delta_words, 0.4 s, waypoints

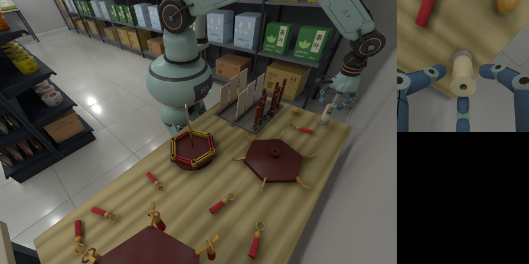R 514 480 606, 0 100 1, 59 -1 81, 49, tips 0 -33 146, 28 17 147, -28 17 147. Base. Camera 562, -5 69 72, 100 8 0

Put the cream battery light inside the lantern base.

R down 8 tipaway 0 close 6t500505500i495497500m505497500
